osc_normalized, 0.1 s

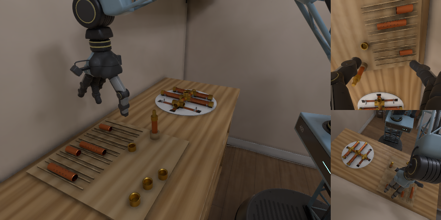R 837 150 164, 0 -2 -100, 93 -35 1, 114, tips 0 -70 176, 30 125 157, 0 67 178, -30 122 159. Base. Camera 498 631 437, 25 -85 -47, -96 -29 1

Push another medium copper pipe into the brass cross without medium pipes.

[0.069, 0.112, -0.057, 0.006, 0.000, 0.091, -0.50, 0.000, 0.000, 0.000, 0.000, 0.000, 0.000, 0.000, 0.000, 0.000, 0.000, 0.000, 0.000, 0.000, 0.000, 0.000]
